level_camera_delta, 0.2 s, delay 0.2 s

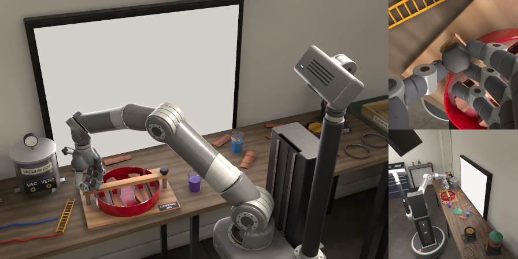R -408 1109 1425, 0 100 1, 46 0 89, 19, tips 0 -19 174, 30 24 177, 0 24 178, -30 10 173. Base. Camera 1226, 0 51 86, 100 -1 0

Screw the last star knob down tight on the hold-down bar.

R500500499500500500503t500498500i500502500m500502500r500502500 B500500500
